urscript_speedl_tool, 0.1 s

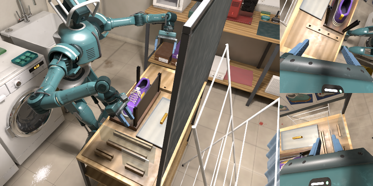R -32 776 634, 52 81 -26, -45 0 -90, 36. L 180 778 1236, -15 86 -48, -96 -1 27, 110. Base. Camera 1028, 2 69 73, 100 -2 0

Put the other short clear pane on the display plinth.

speedl(in_tool([0.103, 0.173, 0.092, 0.02, 0.13, -0.01]), a=5) # right
rq_move(171) # right
speedl(in_tool([0.000, 0.000, 0.000, 0.00, 0.00, 0.00]), a=5) # left
rq_move(1) # left
set_base([0.000, 0.000, 0.00])
